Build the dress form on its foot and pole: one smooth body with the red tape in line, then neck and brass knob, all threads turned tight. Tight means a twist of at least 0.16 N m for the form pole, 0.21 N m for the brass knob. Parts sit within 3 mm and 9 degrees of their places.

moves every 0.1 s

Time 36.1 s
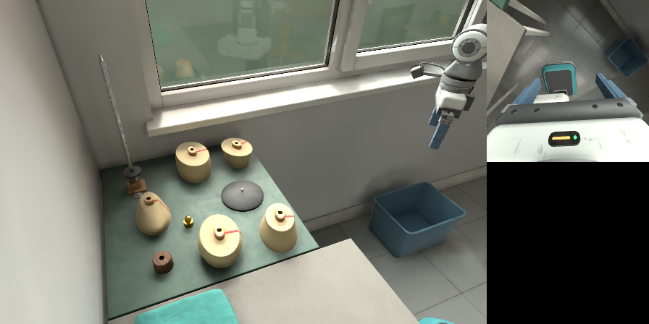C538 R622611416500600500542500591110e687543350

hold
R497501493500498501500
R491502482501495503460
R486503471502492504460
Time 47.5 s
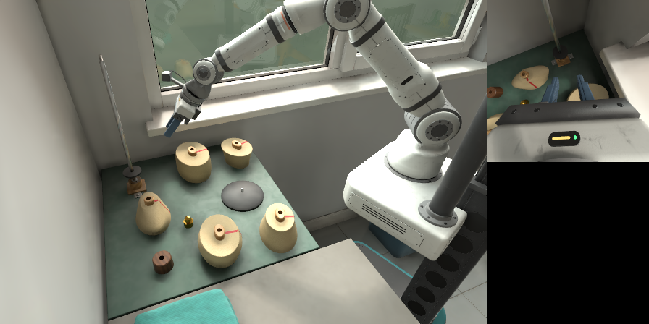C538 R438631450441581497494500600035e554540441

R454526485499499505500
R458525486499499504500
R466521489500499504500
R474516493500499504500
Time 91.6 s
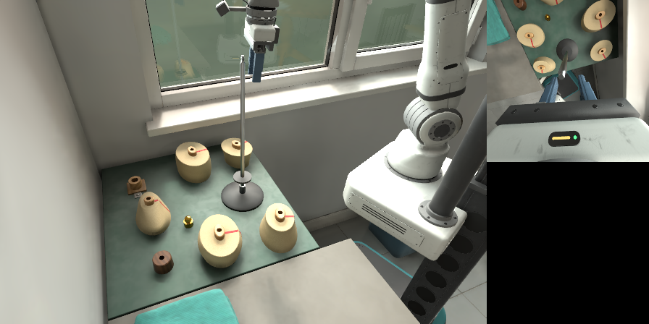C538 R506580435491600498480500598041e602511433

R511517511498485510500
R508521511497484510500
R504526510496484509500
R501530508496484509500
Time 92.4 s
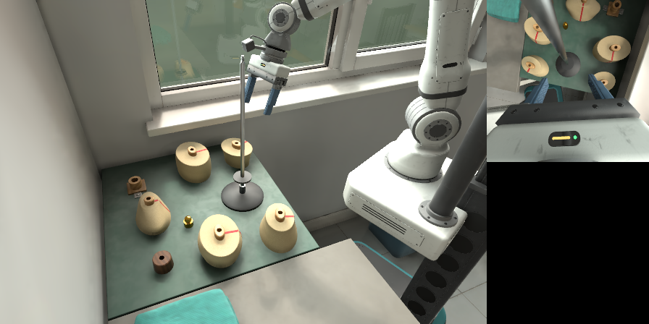C538 R506606440472593476436501577080e606510436

R491543500494482506500
R491544499494482507500
R492545498494483506500
R492545498493483506500
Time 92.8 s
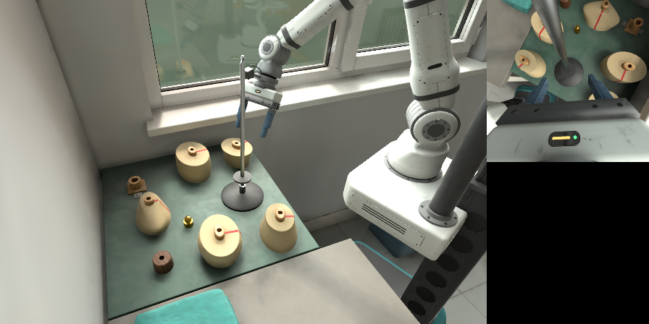C538 R503626440472587460419501558080e591515442

R492545497492483506500
R492545496492483505500
R493543493492484504500
R494540491492486504500
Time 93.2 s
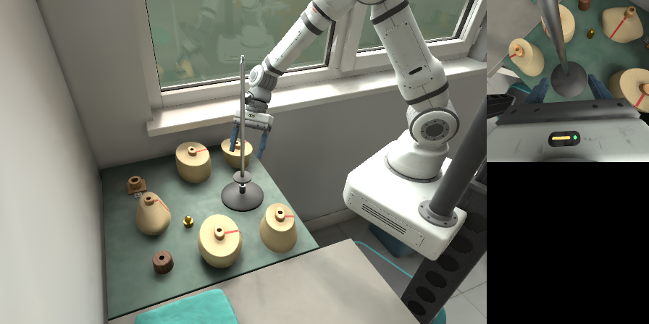C538 R500642438477580445408501539080e572526450

R495535489493489503500
R496530486495492502500
R496525484497495502500
R496519485498497501500
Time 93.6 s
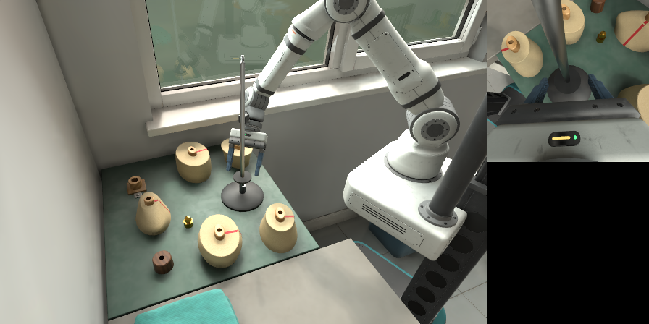C538 R497657431482574436404500527080e560537453

R497513489
R498508493
R500505496
R500502498
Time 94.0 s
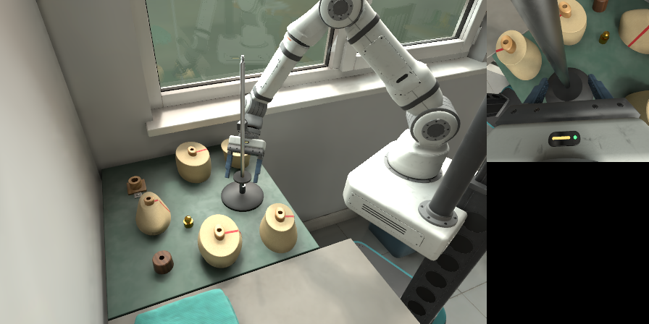C538 R497661429483574435403500526080e557540452

hold
hold
R500499500500500500460
R500499500500500500460
R500500500500500500460
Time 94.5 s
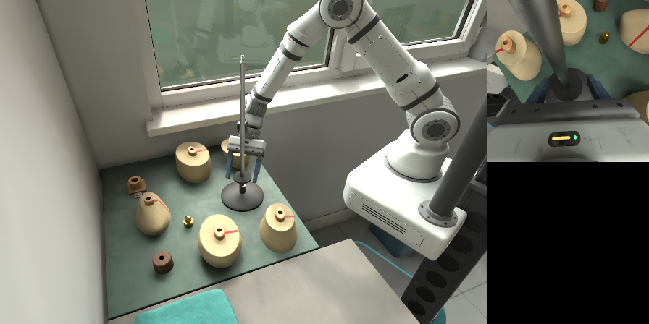C538 R497660429482574435403500526071e557540452

R500500500500500500460
R500500500500500500460
R499500501500500500460
R499500501500501500490
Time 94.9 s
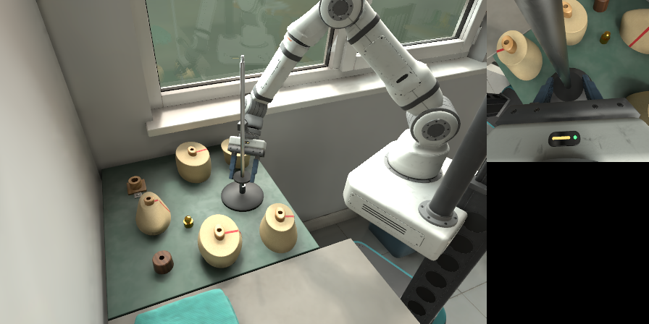C538 R497661428483574435403500526056e557540452

R499500501500501500490
R499500501500500500490
hold
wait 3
R498500501500504500500
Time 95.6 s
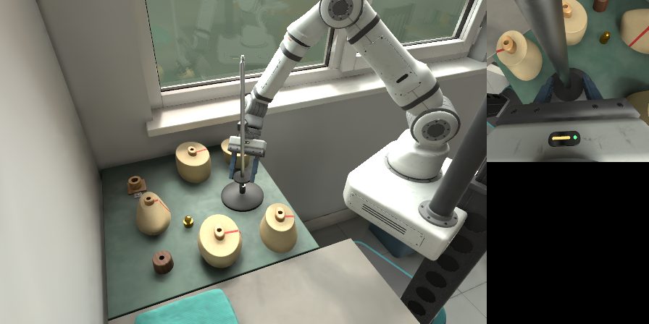C538 R497661428482574435404500527056e557540452

R498500502500509500500
R498501502500513501500
R497501502501516500500
R497501502501517500500
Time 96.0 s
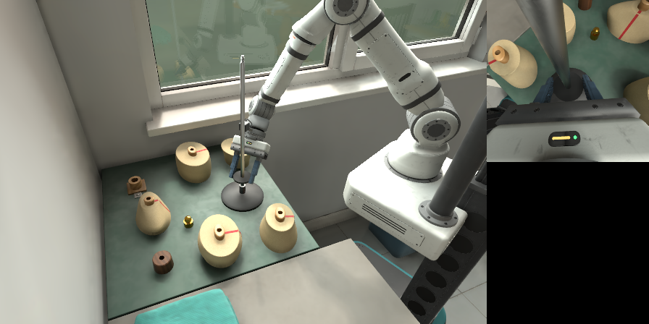C538 R496661429470574440411500545056e559537451

R497501502501517500500
R497501502500517500500
R498501503500518500500
R498501503501517500500
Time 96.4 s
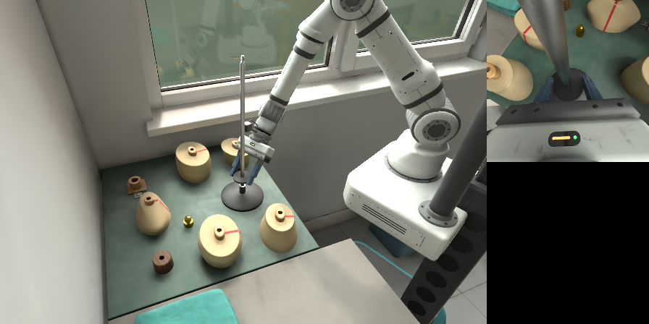C538 R496661429456574449424500565056e561534449

R498501502501515500500
R499501502501512500500
R499501502500508500500
R499501502500506500500
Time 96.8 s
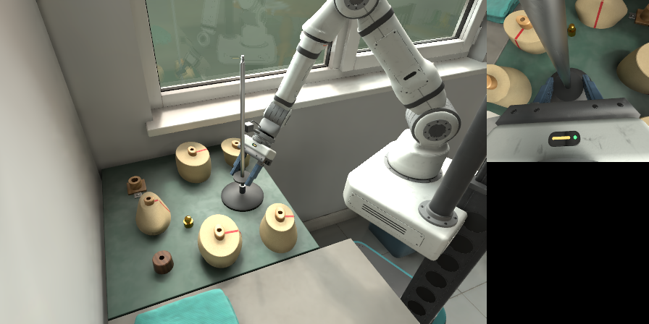C538 R495661429450574454432500573056e563533447

hold
hold
R499501501500504499518
hold
hold
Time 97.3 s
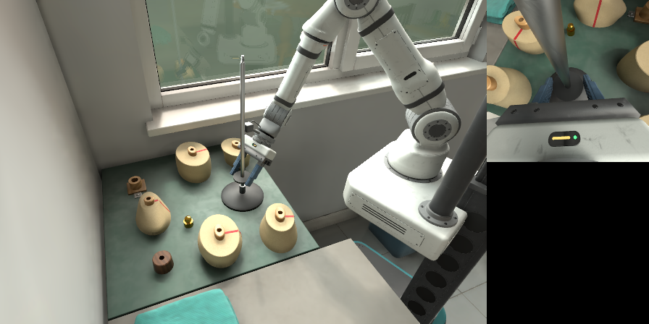C538 R495661430450574455433500574059e563533447

hold
R500499500
hold
R501499501
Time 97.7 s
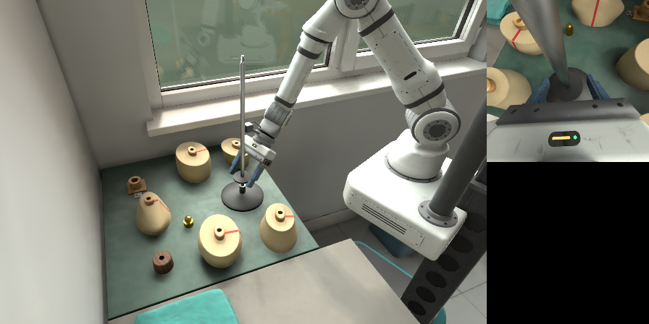C538 R495661430449574456435500576074e563533447

R504493504
R508487509
R510483515500502501500
R510482520500505501491
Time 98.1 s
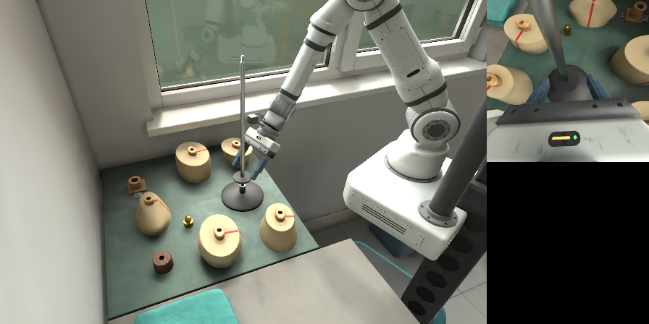C538 R499655435448574457436500577074e568529448

R505483526500509501500
R499486530499512501500
R489491532499514502500
R480494532499517502500
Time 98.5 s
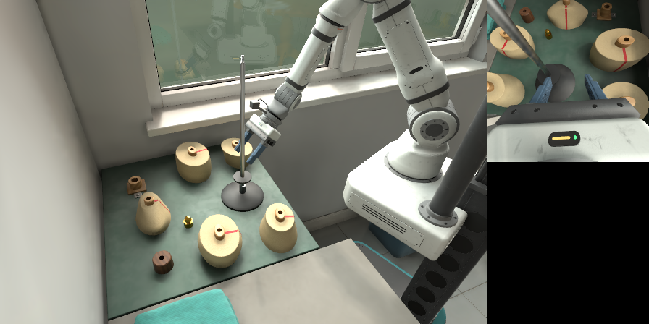C538 R497650447439572467452499588065e574525451

R472496528499518502500
R466497524499518502500
R461498521499518502500
R459498519500519502500
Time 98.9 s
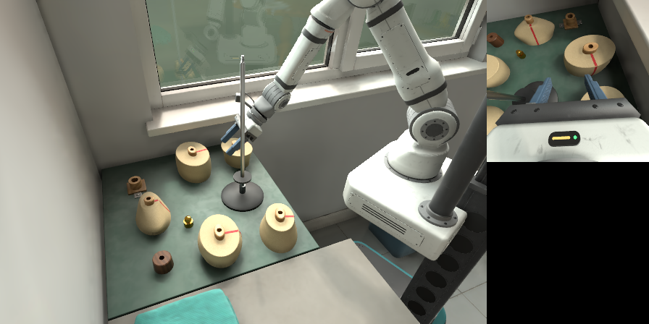C538 R482649458430570484477500597065e570528452

R460498517500518501500
R463498516500516501500
R468498514500514501500
R475499510500511501500
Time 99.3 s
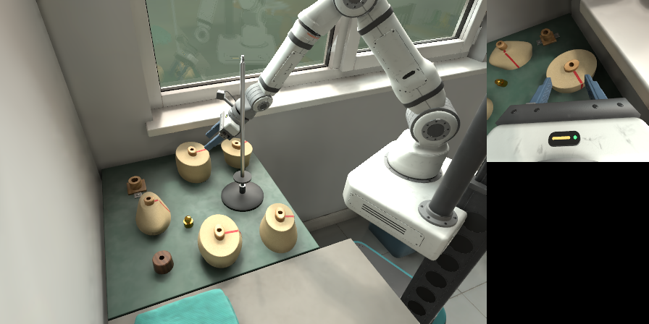C538 R467648465428569500500500600065e563533450

R483500507500507500500
R490500504500504500500
hold
R499499500501501500500
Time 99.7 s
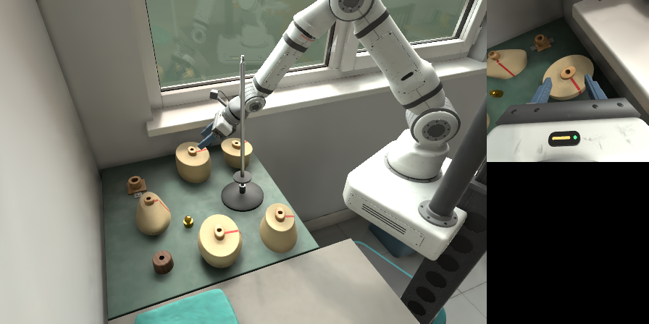C538 R463649466428569503505500600065e561535449

hold
hold
R495506501
R489513501500500500489
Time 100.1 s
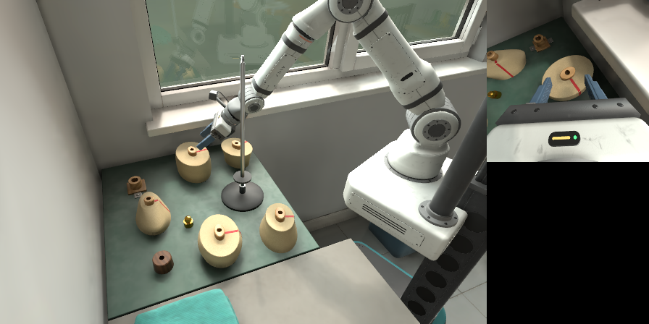C538 R462650466428569504506500600065e560536449

R484517500
R484517500
R486515501
R488513501
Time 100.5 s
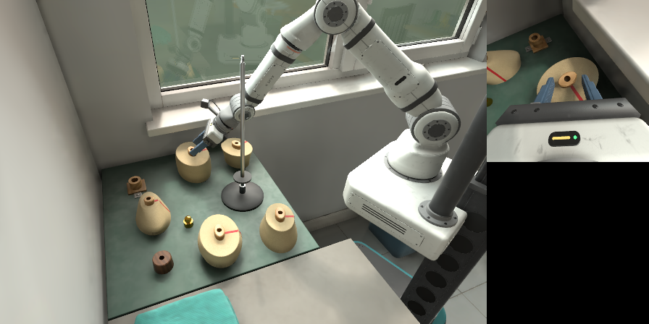C538 R456657467428569504506500600054e553542450

R491509500
R495505500
R498501500
hold
R500500500500500500460
